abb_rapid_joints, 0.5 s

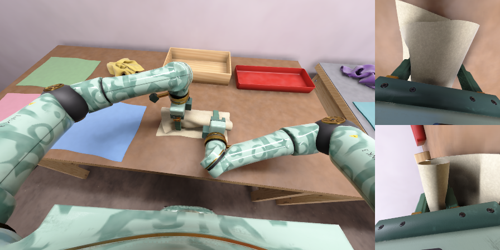R joints 73 23 -112 118 29 -132 67, 495 -86 43, 96 -8 -27, -27 2 -96, 24. L joints 79 19 -81 92 107 -113 15, 494 54 19, 0 1 -100, 100 -6 0, 83. Torso joints 259. Base. Camera 170 4 479, 54 3 -84, 6 -100 0
T_ROB_R: MoveAbsJ [72.7,23.5,-111.8,118.4,29.3,-132.4,67.2], vmax, fine, tool0;
T_ROB_R: g_MoveTo 24.4;
T_ROB_L: MoveAbsJ [79.1,18.8,-81.0,91.6,106.5,-113.4,14.5], vmax, fine, tool0;
T_ROB_L: g_MoveTo 83.0;
Set_torso [258.5];
Set_base [0.0,0.0,0.0];

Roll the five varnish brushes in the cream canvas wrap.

T_ROB_R: MoveAbsJ [72.7,23.5,-111.8,118.4,29.3,-132.4,67.3], vmax, fine, tool0;
T_ROB_R: g_MoveTo 21.6;
T_ROB_L: MoveAbsJ [79.2,18.8,-81.0,91.4,106.7,-113.4,14.4], vmax, fine, tool0;
T_ROB_L: g_MoveTo 75.5;
Set_base [0.1,0.0,0.0];
